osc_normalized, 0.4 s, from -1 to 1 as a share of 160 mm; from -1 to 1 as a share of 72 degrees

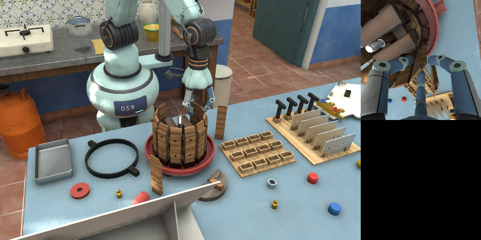R 407 154 154, 5 -3 -100, -52 85 -5, 32, tips 0 -24 146, 20 12 146, -20 12 147. Base. Camera 1129 -180 687, -75 29 -59, 36 93 1

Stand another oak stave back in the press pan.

[0.002, 0.236, 0.310, -0.005, 0.001, 0.154, 0.52, 0.000, -0.007, 0.000, 0.000, 0.000, 0.000, -0.012, 0.003, -0.001, 0.000, 0.000, 0.000]
